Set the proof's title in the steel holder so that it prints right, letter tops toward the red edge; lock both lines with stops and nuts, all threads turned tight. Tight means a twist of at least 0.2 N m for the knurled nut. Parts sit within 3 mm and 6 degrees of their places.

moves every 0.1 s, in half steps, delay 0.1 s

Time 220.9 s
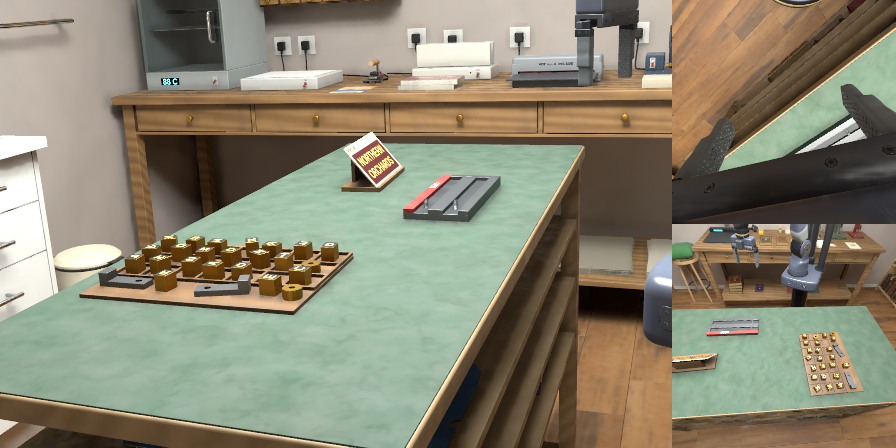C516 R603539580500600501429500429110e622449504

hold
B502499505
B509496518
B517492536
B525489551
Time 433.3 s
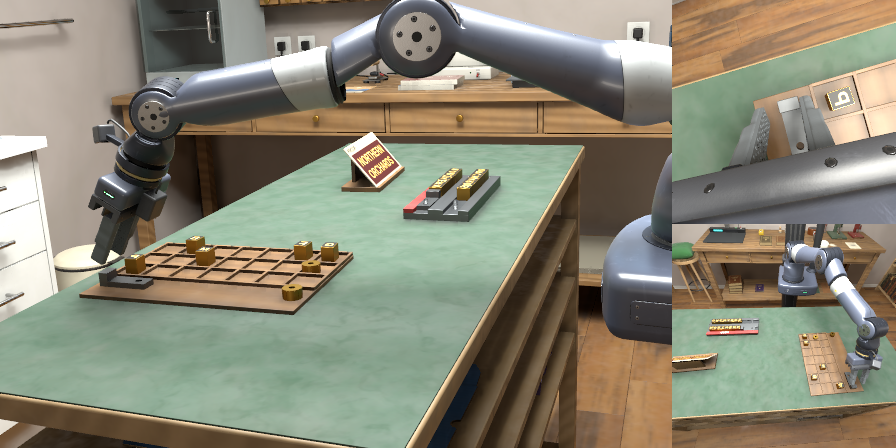C516 R416582528453587517534500594033e526514509

hold
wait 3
R503496503
hold
R505498502
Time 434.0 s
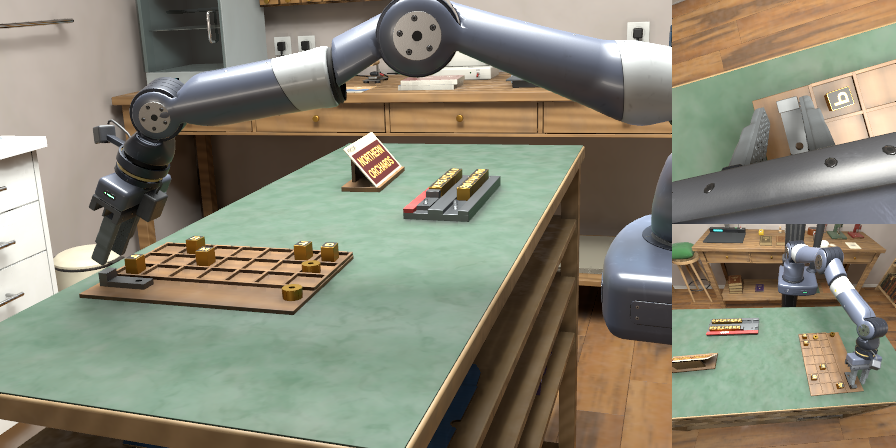C516 R416582528453587517534500594033e526513509

hold
hold
R501502502
R501508502
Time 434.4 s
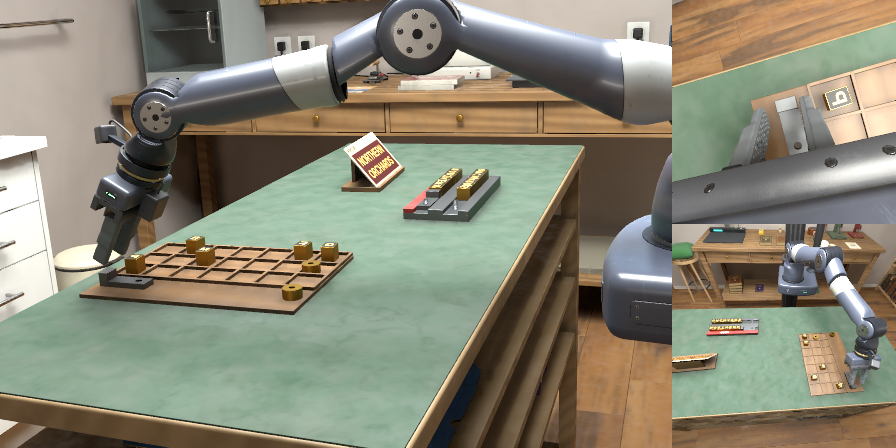C516 R417583528453587517534500594033e526513509

R501518502
R501522504
R501522504498502501500
R503516501
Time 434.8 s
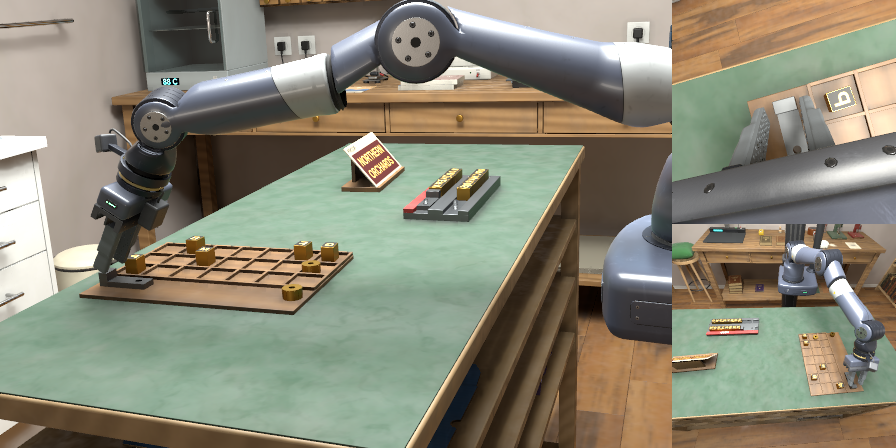C516 R416586529453587517534500594033e525516509

R502512499500500500500
hold
R503500501
hold
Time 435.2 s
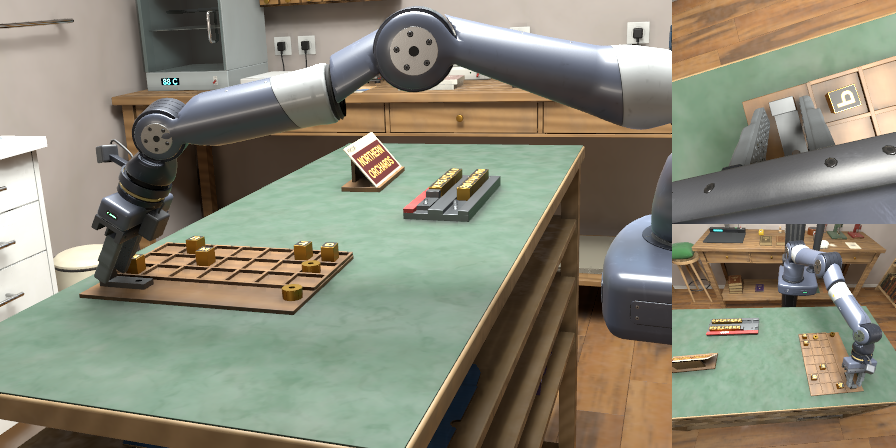C516 R416589529453587517534500594033e525518509

R504498501500500500467
hold
hold
hold
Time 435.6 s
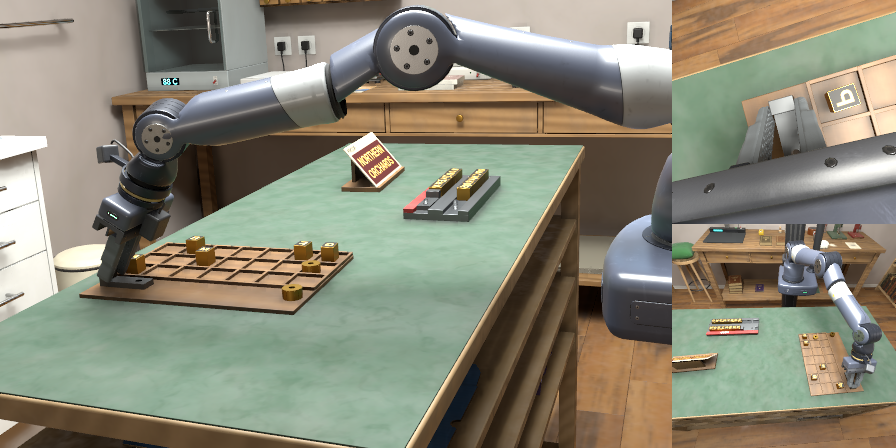C516 R416589529453587517534500594024e525517509

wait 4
R503482501
R503464501
R505446502
R513442508500504500500
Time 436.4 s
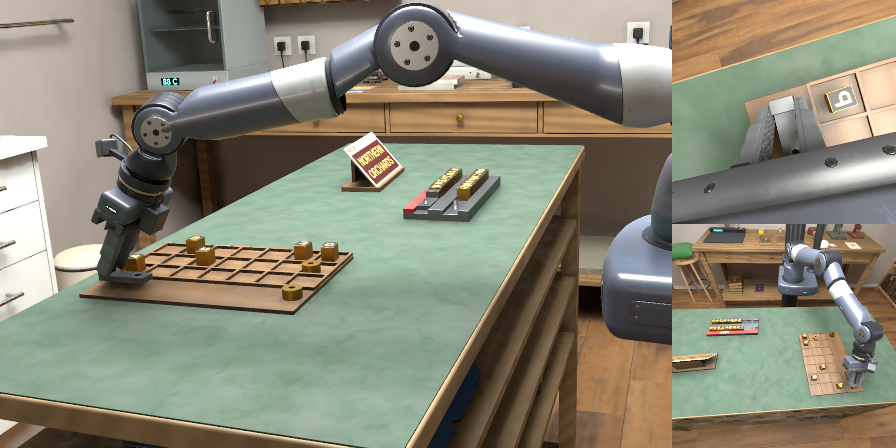C516 R416586529453587517534500594023e525515509

R541458526500514500500
R573480545500524500500
R599492561500534500500
R615496570500540500500
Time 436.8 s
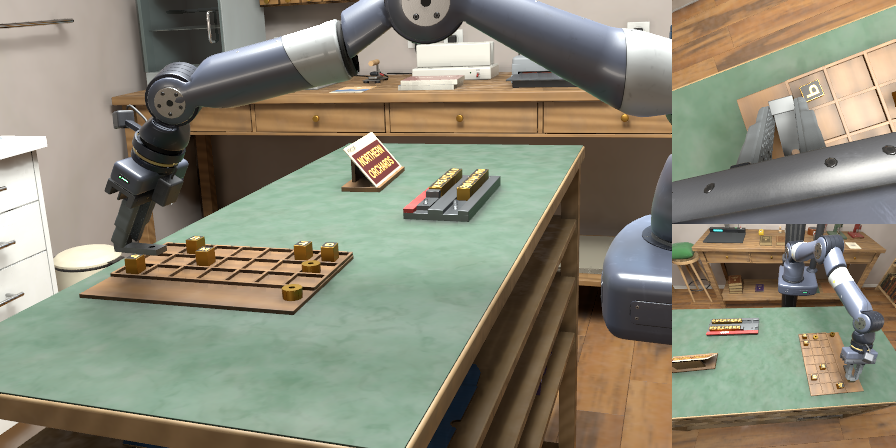C516 R424578534455587522543500590023e530501510

R623498574500540500500
R626498577499542498500
R625498575499542498500
R625498575501542497500
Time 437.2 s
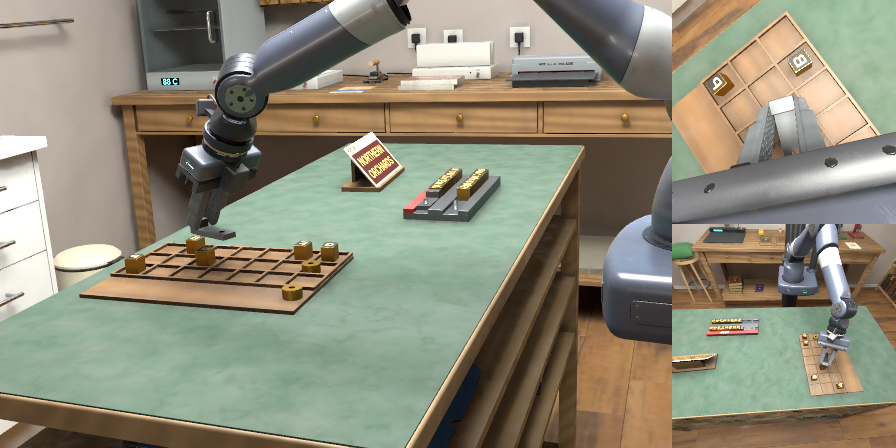C516 R450578550463587533568501573023e542483515

R623498574502542499500
R625498575500544500500
R627498575499544498500
R627498575499544498500
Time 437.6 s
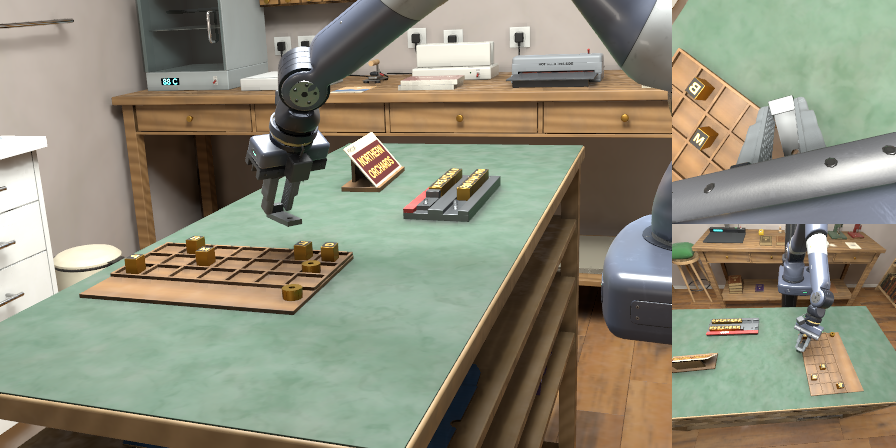C516 R480578568477587544589501545023e554471521

R625498573501542497500
R622498572502542499500
R625500573500542500500
R624500571499542498500
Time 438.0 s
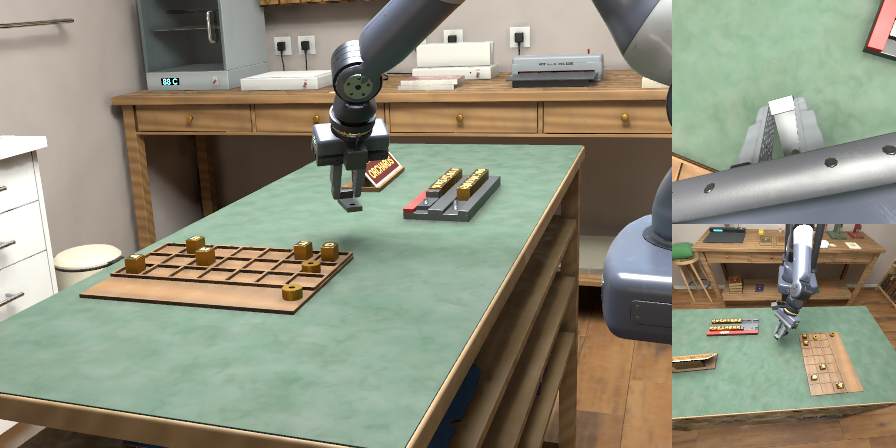C516 R503578581490587549598501519023e561467526

R624498571501542497500
R623498570502542499500
R620498566500540500500
R608500560499536498500
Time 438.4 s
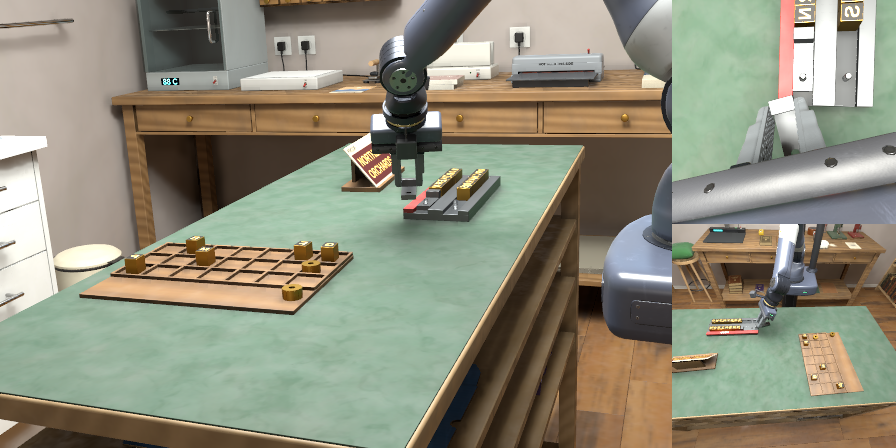C516 R530578597505587549599501488023e570464533

R584504547499530498500
R558508533502522499500
R534508518502512499500
R518506509
